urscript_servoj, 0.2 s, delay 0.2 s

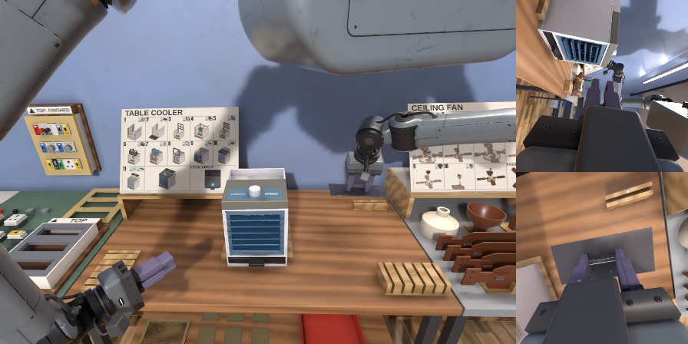R joints -25 34 -19 117 -5 -71 69, 315 -286 165, 30 -16 -94, -48 -88 0, 43. L joints -12 51 -60 63 27 81 129, 202 299 169, 38 -92 7, -2 7 100, 11. Torso joints 681. Base. Camera -309 277 608, 84 -32 -44, -36 -93 -3
servoj([-0.4318, 0.5867, -0.3367, 2.0372, -0.0946, -1.2327, 1.1999]) # right
rq_move(139) # right
servoj([-0.2021, 0.8928, -1.0468, 1.0913, 0.4795, 1.4071, 2.2580]) # left
rq_move(225) # left
set_torso([0.681])
set_base([0.000, 0.000, 0.0000])

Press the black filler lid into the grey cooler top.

servoj([-0.2545, 0.5472, -0.5130, 2.1710, -0.0474, -1.5241, 1.2261]) # right
rq_move(172) # right
set_base([0.000, 0.000, -0.0003])
